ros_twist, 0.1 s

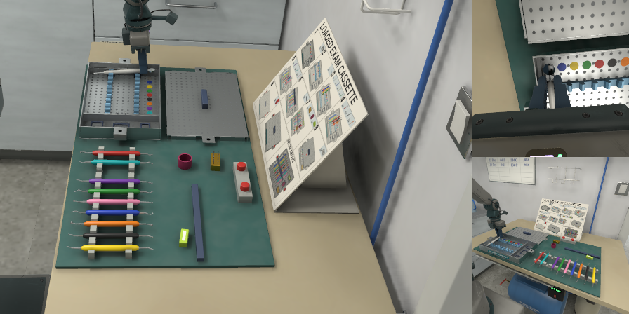R 521 314 45, 11 0 -99, -2 -100 0, 10. Base. Camera 492 -1229 949, 16 78 -61, 99 -12 10

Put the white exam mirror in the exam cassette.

twist: {linear: {x: 0.000, y: 0.000, z: 0.000}, angular: {x: 0.00, y: 0.00, z: 0.00}}
gripper: {position: 0.025}
cmd_vel: {linear: {x: 0.000, y: 0.000}, angular: {z: 0.00}}
